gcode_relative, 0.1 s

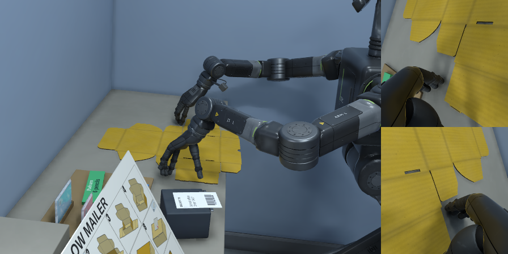R 580 -289 847, -9 -31 -95, 84 49 -24, 96, tips 15 -12 123, 21 106 124, 4 106 125, -13 107 122, -28 104 102. L 576 200 847, -10 31 -95, -84 48 24, 96, tips 15 12 123, 21 -106 124, 4 -106 125, -13 -107 122, -28 -104 102. Base. Camera 514 1469 1502, 4 -93 -37, -99 -8 8

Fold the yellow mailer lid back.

T2 G91 G1 X-0.6 Y-0.1 Z-0.2
